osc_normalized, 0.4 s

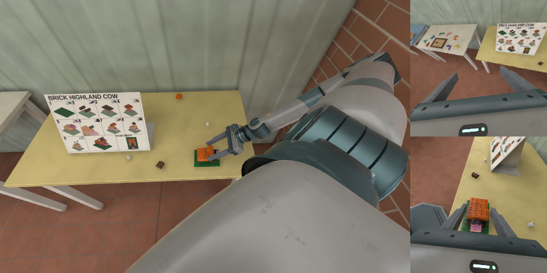R 389 -345 75, 49 56 -67, 75 -66 0, 73. L 462 397 594, 68 -3 -73, -24 -95 -18, 128. Base. Head -43 55. Camera 105 -49 779, 42 -39 -82, -68 -73 0

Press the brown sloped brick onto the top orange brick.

[0.023, 0.037, 0.182, 0.001, 0.003, -0.021, -0.08, 0.000, 0.000, 0.000, 0.000, 0.000, 0.000, -1.00, 0.000, 0.000, 0.000, 0.000, 0.000]
